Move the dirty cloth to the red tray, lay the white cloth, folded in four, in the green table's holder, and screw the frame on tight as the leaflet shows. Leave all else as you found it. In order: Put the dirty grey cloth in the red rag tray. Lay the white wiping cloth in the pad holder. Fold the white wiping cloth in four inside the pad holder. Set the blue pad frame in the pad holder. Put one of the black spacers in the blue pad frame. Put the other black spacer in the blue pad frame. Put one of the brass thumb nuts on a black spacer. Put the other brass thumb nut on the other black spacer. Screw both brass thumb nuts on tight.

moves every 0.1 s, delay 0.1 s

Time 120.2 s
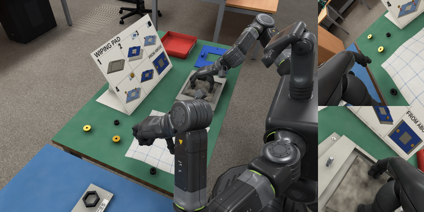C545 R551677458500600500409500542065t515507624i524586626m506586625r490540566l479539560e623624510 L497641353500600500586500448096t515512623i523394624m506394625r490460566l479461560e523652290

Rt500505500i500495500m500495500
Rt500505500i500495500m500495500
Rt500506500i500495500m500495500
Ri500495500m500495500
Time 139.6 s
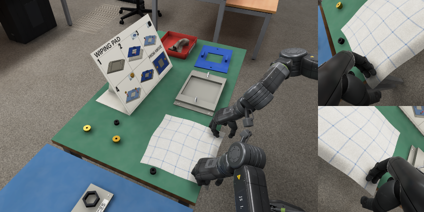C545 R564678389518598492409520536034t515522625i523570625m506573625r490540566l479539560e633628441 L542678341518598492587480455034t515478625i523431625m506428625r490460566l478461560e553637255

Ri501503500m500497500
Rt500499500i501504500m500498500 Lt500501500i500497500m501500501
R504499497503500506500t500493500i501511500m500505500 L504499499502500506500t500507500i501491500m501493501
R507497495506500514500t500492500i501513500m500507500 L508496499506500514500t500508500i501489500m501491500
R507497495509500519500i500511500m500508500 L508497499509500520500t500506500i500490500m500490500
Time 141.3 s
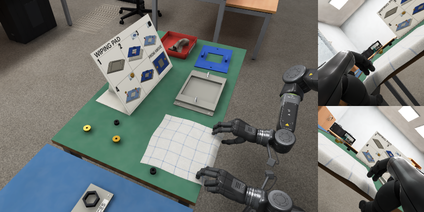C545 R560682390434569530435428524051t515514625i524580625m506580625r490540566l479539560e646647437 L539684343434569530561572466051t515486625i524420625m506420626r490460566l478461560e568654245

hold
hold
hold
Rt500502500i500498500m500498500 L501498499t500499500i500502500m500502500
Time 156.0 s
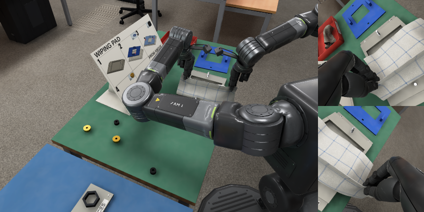C545 R577654434492598480532522592000t516542626i524551626m506551626r490543556l478542551e646586445 L531655454492598479458478412000t515459625i524451625m504451627r490457556l478458551e488619376

R514512524495501502500 L515512526496501503500
R513515522495500502500 L513515523496500503500
R512517520495501502500 L511516520496501502500
R510517517496501502500 L510517517496501502500
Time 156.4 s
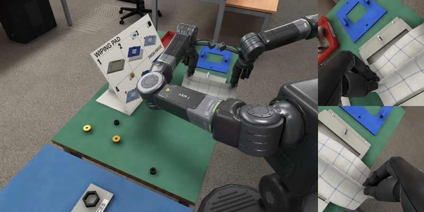C545 R583660444489596473533530590000t516542626i524551626m506551626r490543556l478542551e656591447 L536660465489596473457470415000t515459625i524451625m504451627r490457556l478458551e498620389

R509518515496500503500 L509517516496501503500
R509518514495500503500 L509518515496500503500
R509518514495501502500 L509518515496500502500
R508517513496501502500 L508517514496501502500
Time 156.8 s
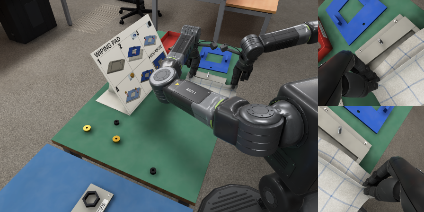C545 R586668451485593466533537587000t516542626i524551626m506551626r490543556l478542551e663598448 L540668472485593466458463417000t515459625i524451625m504451627r490457556l478458551e508621397

R507514511497501502500 L507514512497501502500
R504508506 L504507506
L501501501500500501500
hold
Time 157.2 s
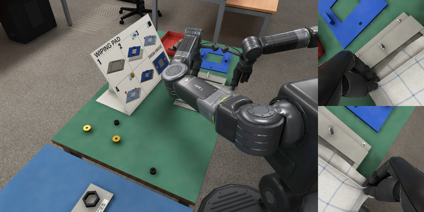C545 R589674456482591461533542584000t516542626i524551626m506551626r490543556l478542551e666602448 L543674477483591462458458420000t515459625i524451625m504451627r490457556l478458551e516622403

L499499499500500500500
hold
hold
R501499500t501520493m499490495 L501499500i497507497
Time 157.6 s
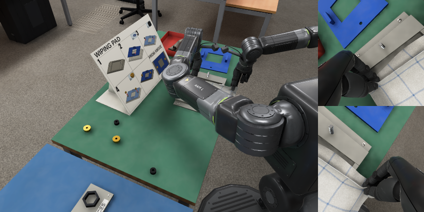C545 R589674456482591462533542585000t516542626i524551626m506551626r490543556l478542551e666602448 L542674477483591461458458420000t515459625i524451625m504451627r490457556l478458551e516622403

R501499501t500510496i499497498m500498497r500499502l500499501 L501499501t501491496i499498500m502502497r500501502l500501501
R502498502t500492499i501512500m500513499r500497504l501498505 L501499502t501508499i500486501m502486499r500501503l501502505
R502498502t499479499i502522500m500519499r500498508 L501498502t500521500i502478500m502474501r500502508l501501506
R502497502t500476499i500518499m500520500r500499505l501499506 L502497501t499524500i500481500m500478499r500501505l501502507
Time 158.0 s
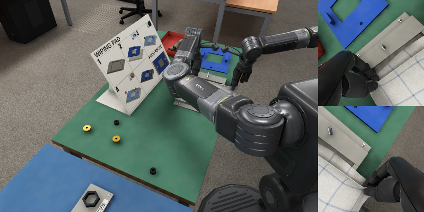C545 R589674457483591462533542585000t515541625i524553627m506553625r490542558l478540553e667602448 L543674478483591461458458420000t516458624i524446626m506447626r490458558l478459552e517622404

R501497502t500483499i499515499m500514500 L502498501t499516500i499487499m500480499
R501497502m500506500r500500502l500499502 L502500502m500484499r500500502
R502496503t500499500i499503500r500500502l500500502 L502498503t500501500i499494500m500486501r500501503
R503488505r500500502l500500501 L504489505i500493500m500486502r500500502
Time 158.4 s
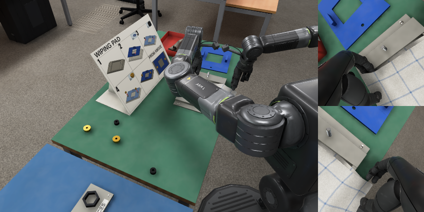C545 R590673457483591462533542585040t515519624i524574625m506574625r490541564l479539558e667602448 L543673478483591462458458420036t515481624i524431625m506430622r490459563l479461559e518621404

R504479507r500500502 L505478508i500492501m500486503r500500502
R508471509 L506468502502499500500i500496500m500494502e497483502
R511468509501498500500 L503466492504496500500i500501500m500506501
R510474506506491500500 L499472482509491499500m500509500
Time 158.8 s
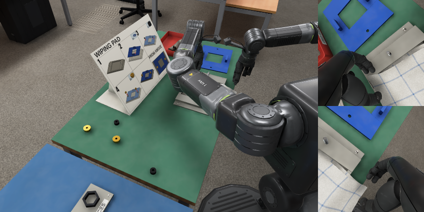C545 R592666461482591462533542584040t515519624i524574626m506574625r490540566l479539560e670598448 L545666481483591462458458419046t515481624i523423625m506416625r490460566l479461559e519616406

R508483503511485500500 L498480476514486497500m500507500
R508488502514482500500 L497484471517484497500
R511486504516480500500e521487495 L497482466519483497500i500501500
R516483505517478500500 L498479461520481497500
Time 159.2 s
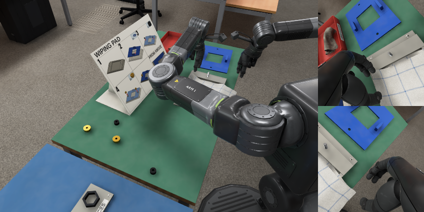C545 R596658464489595472516530594040t515519624i524574626m506574625r490540566l479539560e676593446 L544656472490597478473476407041t515481624i523425625m506425625r490460566l479461559e503617394

R519482506518477500500 L498478457520480496500
R519482506518476501500 L499479458520481496500
R519482506518477501500 L500483466516485497500
R519484505517478500500 L500488477511489498500
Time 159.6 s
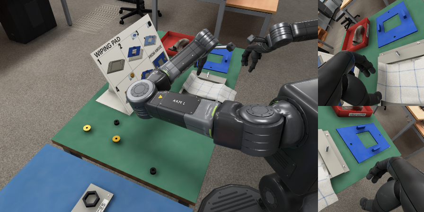C545 R603650467494600495482503598040t515519624i524574626m506574625r490540566l479539560e690589442 L543648456498600507501507400040t515481624i523426625m506425625r490460566l479461559e488620376

R515487505514482500500 L500494488505494499500
R510491503509488500500 L501498496501498500500
R505495502505494500500
R502498500
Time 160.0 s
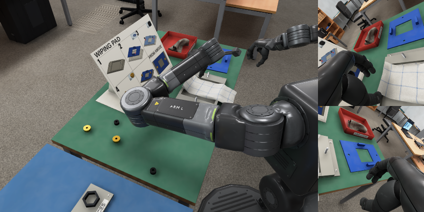C545 R609645470493599514457484589040t515519624i524574626m506574625r490540566l479539560e702590437 L543644450498598518512518402040t515481624i523426625m506425625r490460566l479461559e485621371

hold
hold
hold
B500496505
B500488514
